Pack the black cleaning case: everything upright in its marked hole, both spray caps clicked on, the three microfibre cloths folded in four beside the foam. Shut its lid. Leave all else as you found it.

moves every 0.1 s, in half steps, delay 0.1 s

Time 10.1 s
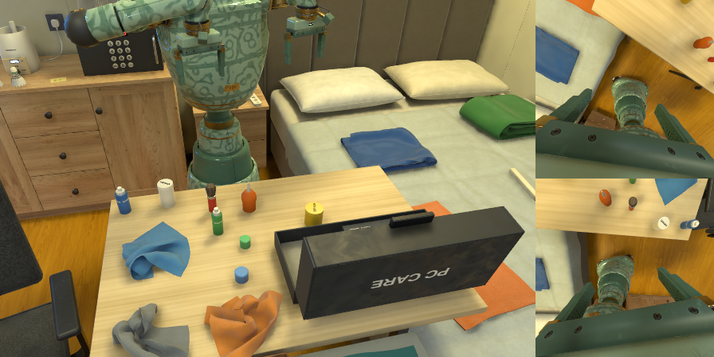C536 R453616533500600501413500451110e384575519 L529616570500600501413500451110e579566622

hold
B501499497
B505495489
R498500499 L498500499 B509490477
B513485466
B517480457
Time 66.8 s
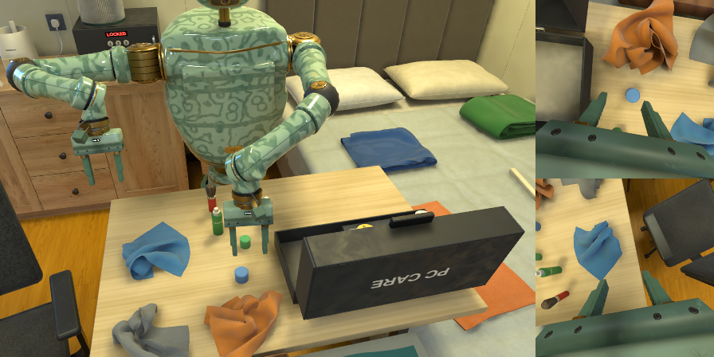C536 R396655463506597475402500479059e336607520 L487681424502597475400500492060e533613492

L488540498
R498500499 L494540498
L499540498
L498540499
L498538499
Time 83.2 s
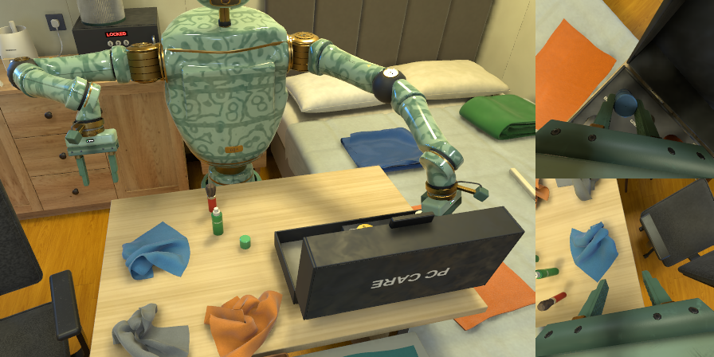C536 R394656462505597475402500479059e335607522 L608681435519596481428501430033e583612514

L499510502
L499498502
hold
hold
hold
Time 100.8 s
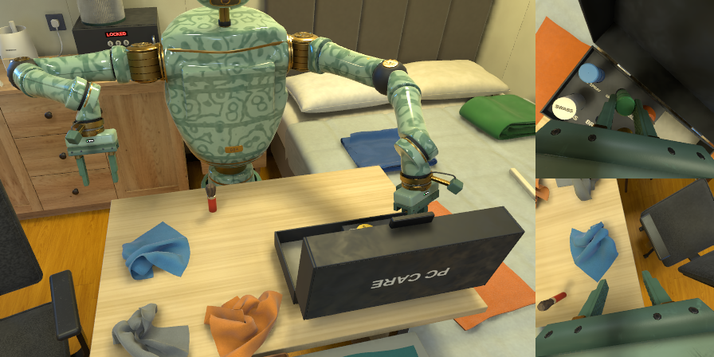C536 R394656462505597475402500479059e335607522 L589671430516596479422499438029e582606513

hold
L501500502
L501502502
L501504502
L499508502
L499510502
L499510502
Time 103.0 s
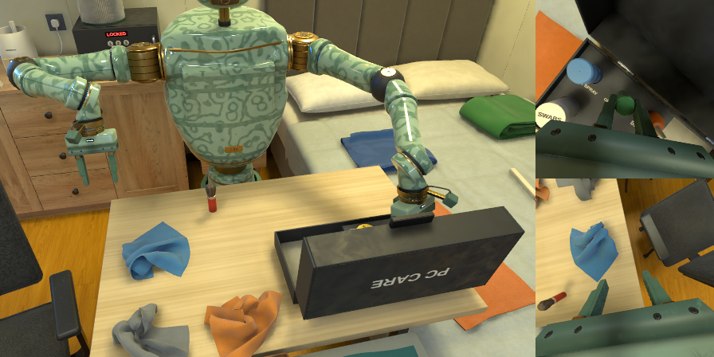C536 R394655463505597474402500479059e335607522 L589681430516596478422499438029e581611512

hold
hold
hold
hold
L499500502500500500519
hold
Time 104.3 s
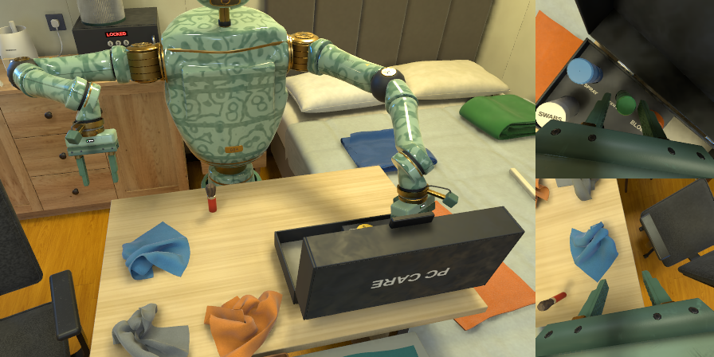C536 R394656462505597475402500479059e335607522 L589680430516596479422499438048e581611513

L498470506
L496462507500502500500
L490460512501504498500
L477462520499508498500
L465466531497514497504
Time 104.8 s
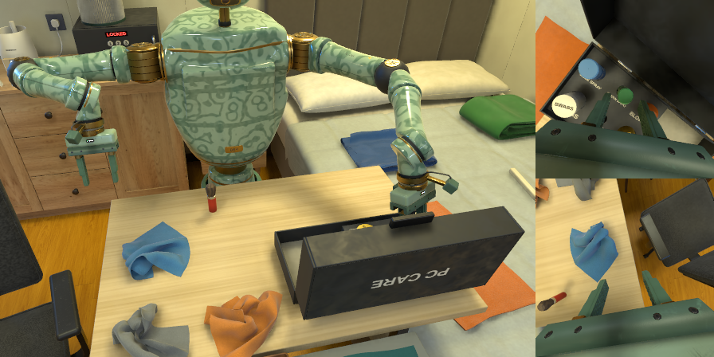C536 R394656462505597475402500479059e335607522 L587671432516596478420499440048e583606515

L453470544495522496500
L443474552495526496503
L438478552495528496500
L439484548494528498500
L439490544494530500500
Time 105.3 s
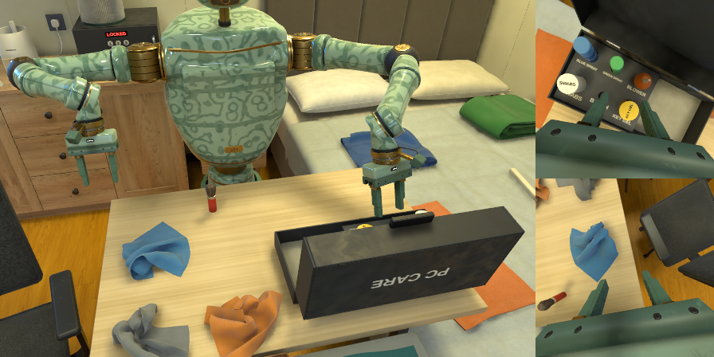C536 R394656462505597475402500479059e335607522 L572664444514594470409500459055e592600526

L440496538494532500500
L440502532494532500500
L441504528495532503500
L443506529495532503500
L443506529495532503503
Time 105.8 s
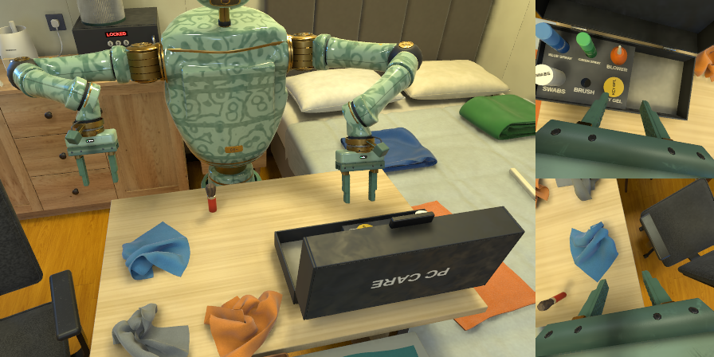C536 R394656462505597475402500479059e335607522 L556664454503592461401498488055e596600532

L441504528493532502500
L441504528493534502500
L441506530495534503500
L443506531495532503500
L443506531495532503500
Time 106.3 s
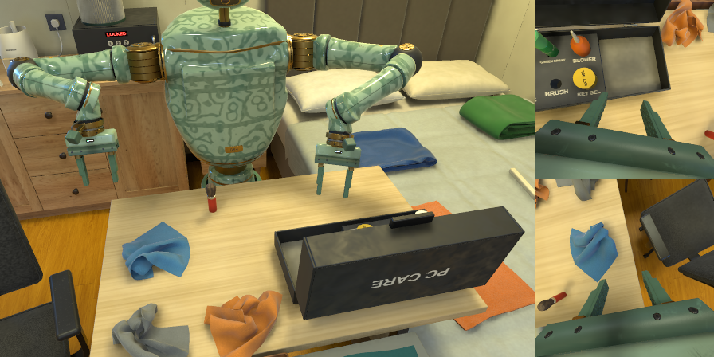C536 R394656462505597475402500479059e335607522 L540666461489590457402496519058e597602534

L441504530493532502500
L441504530493532502500
L443506531495532503500
L443506531494532505500
L442504533493532504500
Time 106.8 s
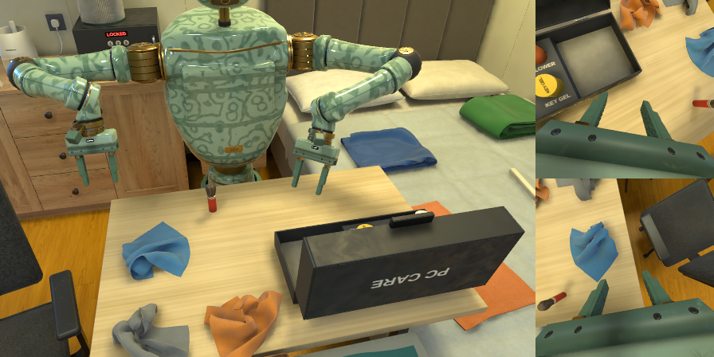C536 R394656462505597475402500479059e335607522 L523667469474587458412496548058e597604532

L442504533493532502500
L442504533495532503500
L442506533495532503500
L443506531493532502500
L443506531493530502500
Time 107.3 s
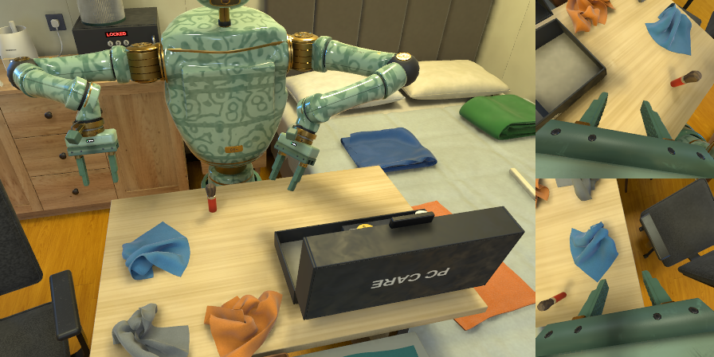C536 R394656462505597475402500479059e335607522 L507669478459584463431498572058e594607528

L443506529495528503500
L440510526497522503500
L437512521497514503500
L438512517497510503500
L438514517498510506500
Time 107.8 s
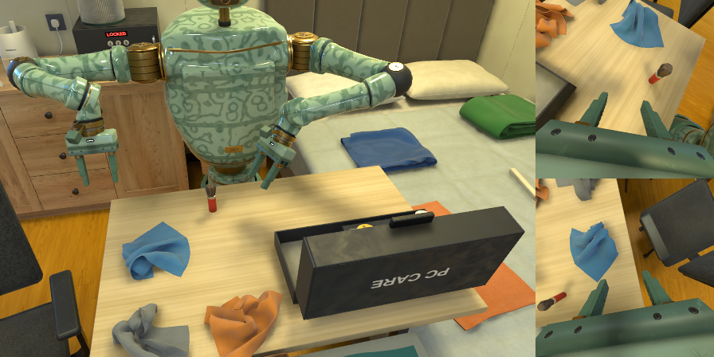C536 R394656462505597475402500479059e335607522 L490671484450581469447500585058e587610519

L437514516498510506500
L437514516496508505500
L437514516497508503500
L438514517499508504500
L442514514499508504500
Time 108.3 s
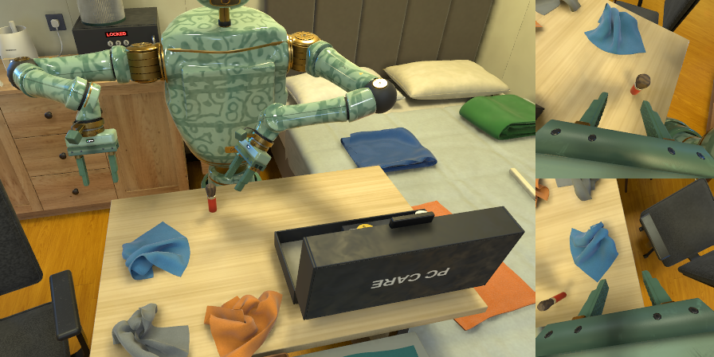C536 R394656462505597475402500479059e335607522 L471676488444578472456500590058e573618507

L446518513499508504500
L458526508499506504500
L470532501
L480536498
L487536496
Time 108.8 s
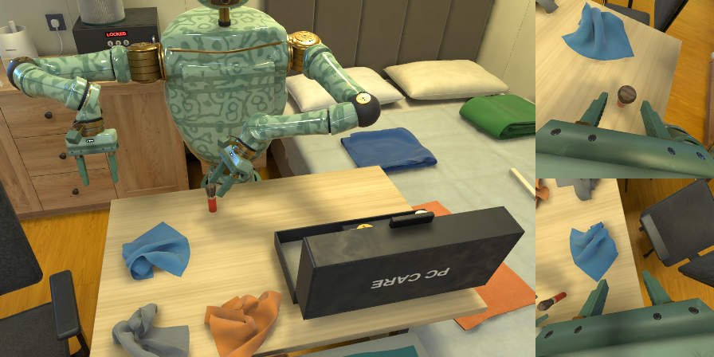C536 R394656462505597475402500479059e335607522 L461683489441577474459500591058e564625503

L489534497
L490530497
L494522498
L496512499
L498504499
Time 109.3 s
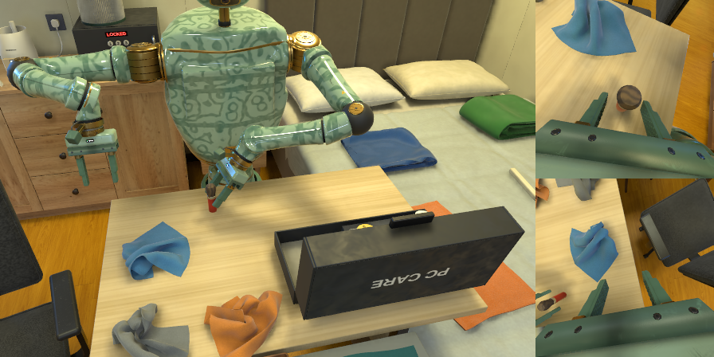C536 R394656462505597475402500479059e335607522 L458691488441577474459500591058e561631503

hold
hold
L500500500498500499495
hold
L501498502500500500495
hold
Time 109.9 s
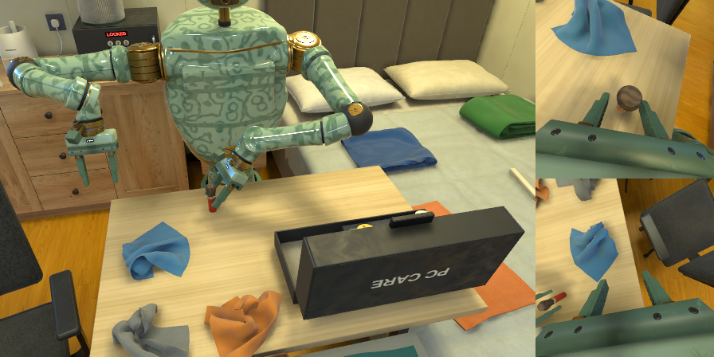C536 R394656462505597475402500479059e335607522 L458691488442577473459501591053e560632503

L500500500500500500495
L500500500
L500500500500500500495
hold
L500498500500500500495
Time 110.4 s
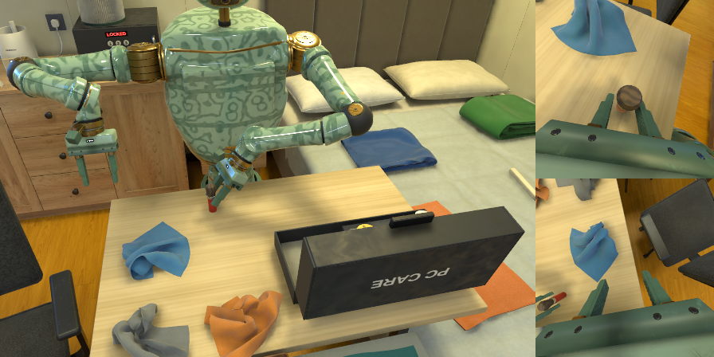C536 R394656462505597475402500479059e335607522 L458691488441577474459501591038e560631503

hold
L499498502500500500495
hold
L500500500500500500495
hold
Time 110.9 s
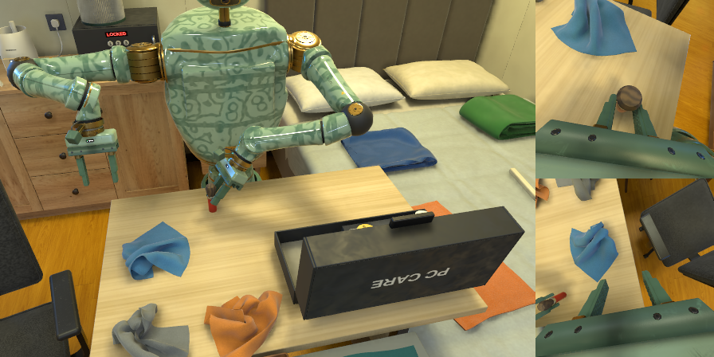C536 R394656462505597475402500479059e335607522 L458691488441577474459500591028e560631503

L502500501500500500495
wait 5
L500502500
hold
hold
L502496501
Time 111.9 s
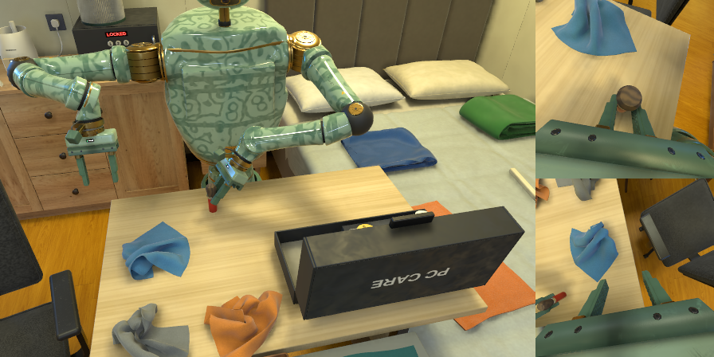C536 R394656462505597474402500479059e335607522 L458691488441577474459500591024e561631503

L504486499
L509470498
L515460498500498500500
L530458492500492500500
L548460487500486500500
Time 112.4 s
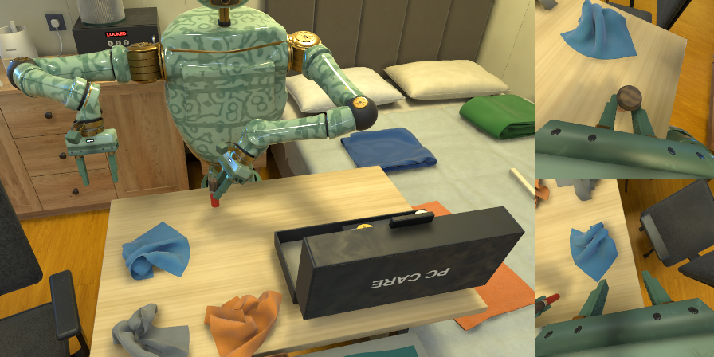C536 R394656462505597475402500479059e335607522 L461685488442577473458500591025e563627503

L563468484500478500500
L575476479500472500500
L580480476500470500500
L583480475500468500500
L585480474500466500500
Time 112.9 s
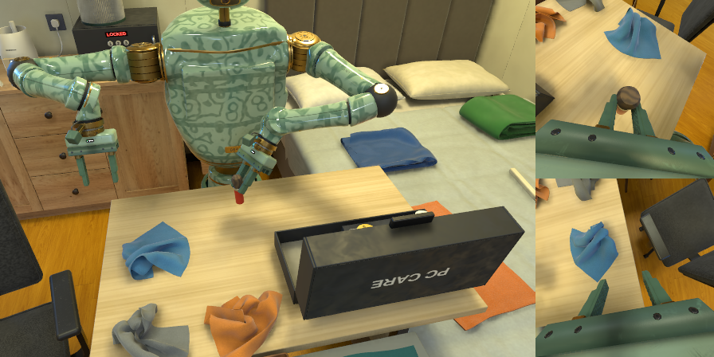C536 R394656462505597475402500479059e335607522 L480677482450577460438500578025e577621511

L585482476500468500500
L585482476498468499500
L585482476498468499500
L586484478500468500500
L587488481500470500500
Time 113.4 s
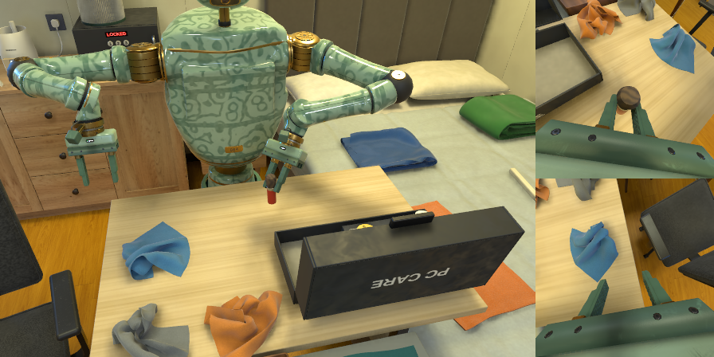C536 R394656462505597475402500479059e335607522 L504672476464576446417500555025e591617524

L587494483501472498500
L588496485501472498500
L588498485500470500500
L588500485500472500500
L588500487500472500500
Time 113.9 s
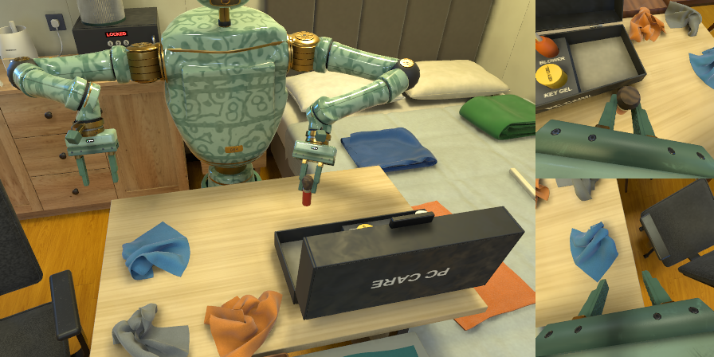C536 R394656462505597475402500479059e335607522 L531671471482577439404500528025e601615543

L588498487500472500500
L588498487498472499500
L590498486498472499500
L588500487501472498500
L586500486501474498500
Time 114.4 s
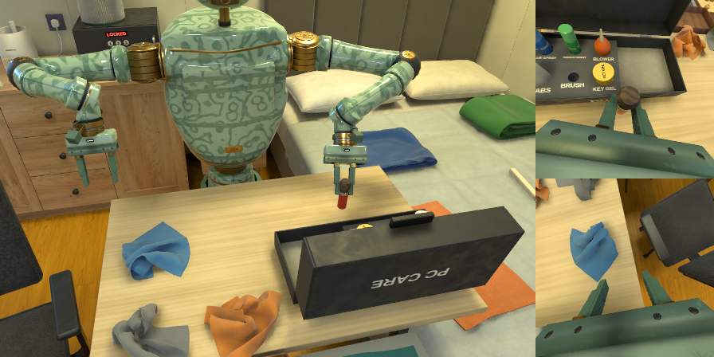C536 R394656462505597474402500479059e335607522 L553671468497576436400500505025e604614553

L579500480500476500500
L571500473500478500500
L560502466500482500500
L553504462500484500500e497494482
L550504461500486500500
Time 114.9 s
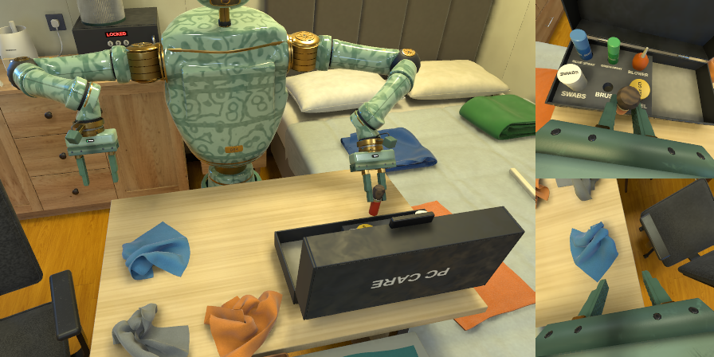C536 R394656462505597474402500479059e335607522 L573672461510577437401500484025e605613556

L545504461498488499500
L537508469498490499500
L528512477500492500500
L517518484
L507520492
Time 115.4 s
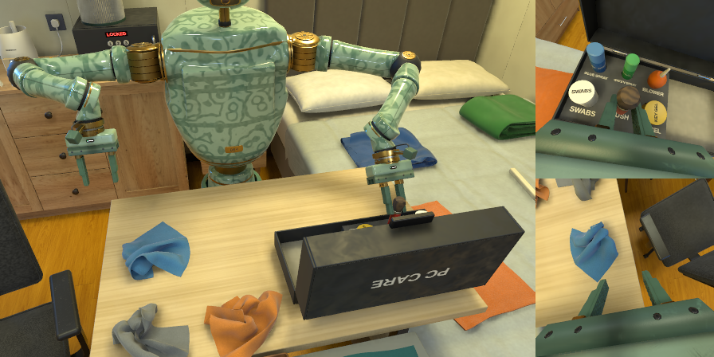C536 R394656462505597474402500479059e335607522 L583675452516577438403500475025e604613550

L503520497
L502518499
L501512498
L501506498
L500502500
